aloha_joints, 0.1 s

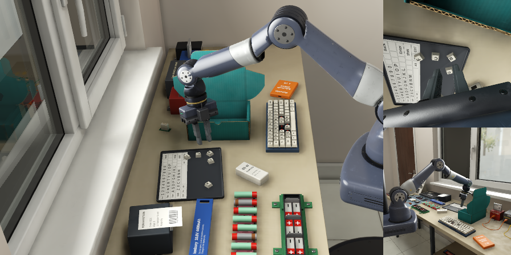R joints -9 61 54 9 75 41, 610 125 67, -18 12 -98, -57 -82 0, 23. Torso joints 452. Base. Camera -133 1373 1057, 45 -71 -54, -87 -48 -9
[-0.163, 1.060, 0.935, 0.156, 1.311, 0.715, 0.21, 0.452, 0.000, 0.000, 0.000]

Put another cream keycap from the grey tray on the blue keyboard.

[-0.208, 1.194, 0.704, 0.146, 1.411, 0.664, 0.21, 0.452, 0.000, 0.000, 0.000]
